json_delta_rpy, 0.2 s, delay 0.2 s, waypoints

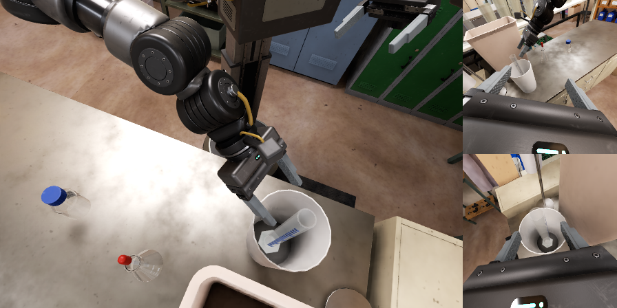R 596 -319 349, 67 38 -64, 50 -87 0, 80. L 395 -54 462, 28 -88 -37, -91 -13 -38, 110. Camera 662 -471 753, -40 23 -89, 39 92 6

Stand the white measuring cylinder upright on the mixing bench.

{"right": {"position": {"x": 5.5, "y": 3.0, "z": -7.0}, "rotation": {"roll": 0.1, "pitch": 0.0, "yaw": 0.0}, "grip": 0.69}, "left": {"position": {"x": -1.0, "y": -1.3, "z": 0.8}, "rotation": {"roll": 0.0, "pitch": -0.1, "yaw": -0.1}}}
